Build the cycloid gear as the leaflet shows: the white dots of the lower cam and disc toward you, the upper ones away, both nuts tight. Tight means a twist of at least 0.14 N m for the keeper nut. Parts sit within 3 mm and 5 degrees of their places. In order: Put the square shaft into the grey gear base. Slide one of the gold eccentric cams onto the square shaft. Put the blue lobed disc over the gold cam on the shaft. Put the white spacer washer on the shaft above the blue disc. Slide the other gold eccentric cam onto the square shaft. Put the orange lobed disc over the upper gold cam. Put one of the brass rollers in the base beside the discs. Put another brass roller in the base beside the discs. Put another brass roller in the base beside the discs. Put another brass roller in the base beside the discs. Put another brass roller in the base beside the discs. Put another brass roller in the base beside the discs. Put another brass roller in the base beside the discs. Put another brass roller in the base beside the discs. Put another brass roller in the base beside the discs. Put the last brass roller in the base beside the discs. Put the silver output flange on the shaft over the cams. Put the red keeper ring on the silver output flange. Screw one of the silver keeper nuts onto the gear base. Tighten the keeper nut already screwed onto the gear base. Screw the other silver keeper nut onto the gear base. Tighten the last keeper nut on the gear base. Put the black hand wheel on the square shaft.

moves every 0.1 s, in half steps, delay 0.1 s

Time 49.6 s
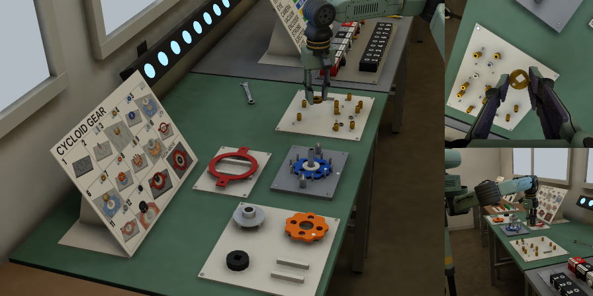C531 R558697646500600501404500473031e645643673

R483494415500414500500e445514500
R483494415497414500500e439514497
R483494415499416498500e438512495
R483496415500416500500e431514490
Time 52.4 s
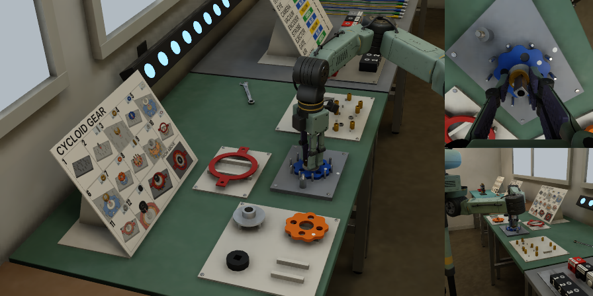C531 R547716594500600500552500415031e601661666

R500502500
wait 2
R500500500500500500515
R500500500500500500507
hold
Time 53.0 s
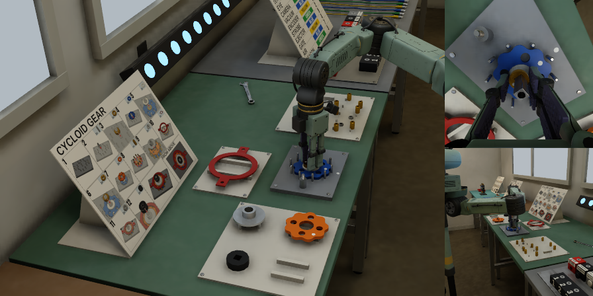C531 R547717594500600501552500415032e601661666

hold
R500494500
R500480500
R500458500
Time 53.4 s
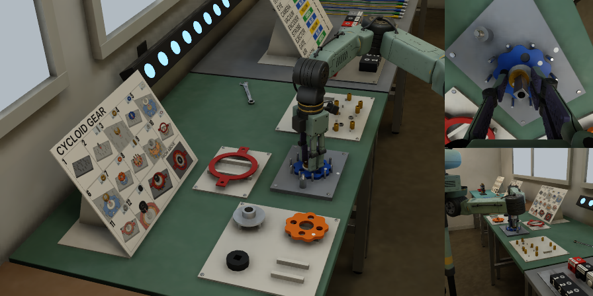C531 R547716594500600501552500415038e601661666

R500434500e499466496
R499428496500498500500e498460494
R498440489500494500500e492466491
R497460471499484498540e476480481
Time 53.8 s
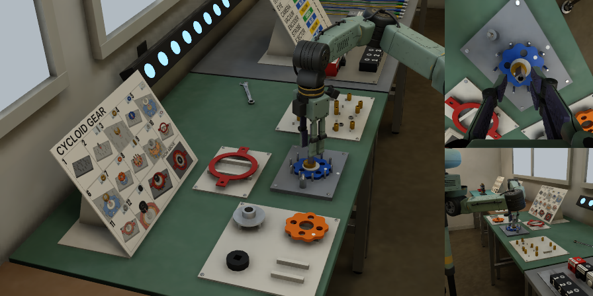C531 R547703594500600500553501415038e601655665

R492484444499470498540e454488468
R488498418500458500540
R485502397500446500540
R485504387500440500540
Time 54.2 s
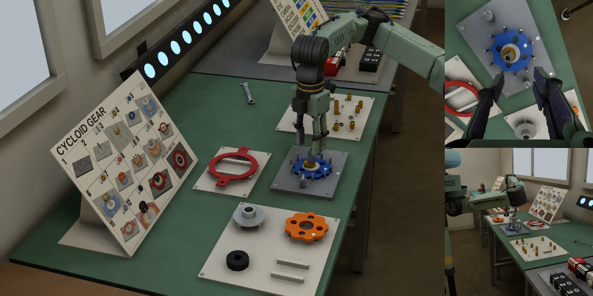C531 R545698582500600500570500428052e592652658

R483504385500440500540e419500417
R484504382498438501540e425496409
R485502384498438501532
R485504387498440501500
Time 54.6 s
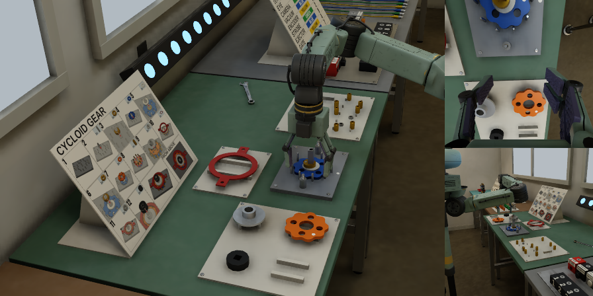C531 R541699557501600501594500467087e573652640

R484506392498444501500e448506402
R486518412498454501500e463508423
R490538443498468501500e477522451
R495558467498482501500e486530475
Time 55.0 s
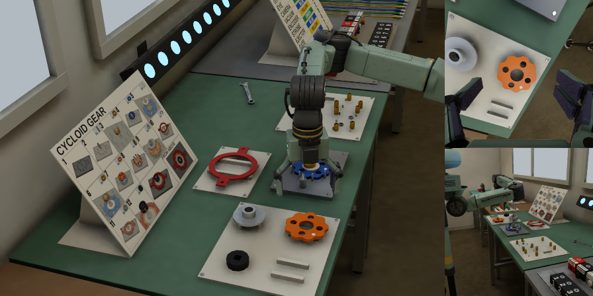C531 R538701534501600501600499508110e561654620

R498568489498494501500e495534497
R500562500e499530508
R498546501
R498526501
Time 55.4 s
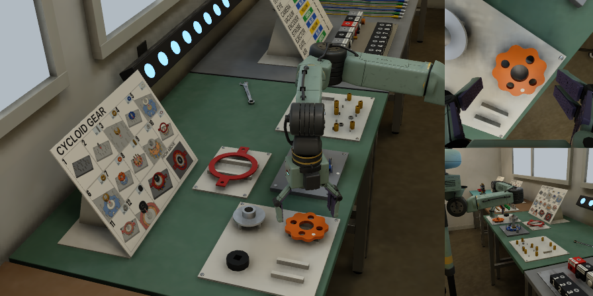C531 R537714530501600501599499517110e559660617

hold
hold
R500500500
hold
